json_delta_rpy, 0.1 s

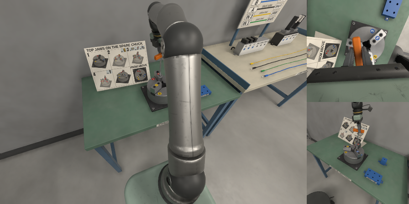R 633 -172 1094, 8 -22 -97, -94 -35 0, 19. Camera 5 123 1486, 60 -23 -77, -36 -93 0

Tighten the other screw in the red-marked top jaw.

{"arm": {"grip": 0.00}}
